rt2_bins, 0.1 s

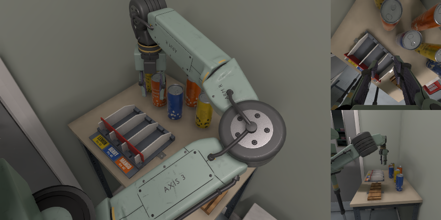R 601 248 177, -1 0 -100, 75 -66 -1, 41. Base. Camera 290 -186 645, 44 53 -72, 76 -65 -1

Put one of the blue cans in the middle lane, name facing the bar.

0 144 127 127 128 128 104 93 128 128 128
